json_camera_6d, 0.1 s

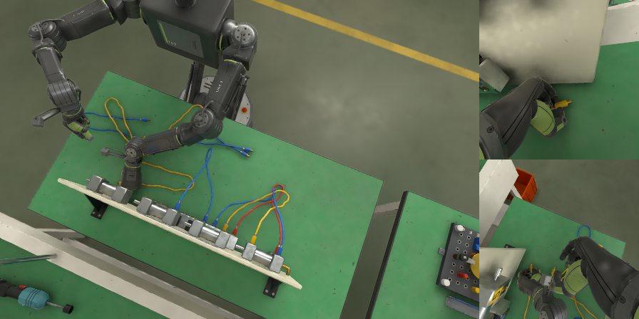R -529 -69 1075, 35 68 65, -75 -21 62, 14, tips 17 26 106, 17 67 108, 7 43 74, -10 40 66, -22 39 59. L -473 103 1277, -41 23 88, -2 -97 25, 1, tips 19 -35 105, 19 -56 107, 7 -44 70, -9 -40 63, -21 -39 56. Base. Camera 2110, 0 -24 -97
{"right": {"position": [-0.529, -0.069, 1.075], "rotation": [-0.560, 0.703, -0.439, -0.753, -0.210, 0.624], "gripper": 0.014, "thumb": [0.017, 0.026, 0.106], "index": [0.017, 0.067, 0.108], "middle": [0.007, 0.043, 0.074], "ring": [-0.010, 0.040, 0.066], "little": [-0.022, 0.039, 0.059]}, "left": {"position": [-0.473, 0.103, 1.277], "rotation": [-0.914, -0.079, -0.399, -0.024, -0.969, 0.246], "gripper": 0.001, "thumb": [0.019, -0.035, 0.105], "index": [0.019, -0.056, 0.107], "middle": [0.007, -0.044, 0.070], "ring": [-0.009, -0.040, 0.063], "little": [-0.021, -0.039, 0.056]}, "base": [0.000, 0.000, 0.000]}

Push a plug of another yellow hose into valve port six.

{"right": {"position": [-0.529, -0.082, 1.078], "rotation": [-0.560, 0.703, -0.439, -0.753, -0.211, 0.623], "gripper": 0.014, "thumb": [0.017, 0.026, 0.106], "index": [0.017, 0.067, 0.108], "middle": [0.007, 0.043, 0.074], "ring": [-0.010, 0.040, 0.067], "little": [-0.021, 0.040, 0.059]}, "left": {"position": [-0.470, 0.099, 1.266], "rotation": [-0.914, -0.070, -0.400, -0.033, -0.969, 0.245], "gripper": 0.000, "thumb": [0.021, -0.057, 0.092], "index": [0.024, -0.035, 0.092], "middle": [0.007, -0.044, 0.068], "ring": [-0.009, -0.040, 0.060], "little": [-0.021, -0.039, 0.054]}, "base": [0.000, 0.000, 0.000]}
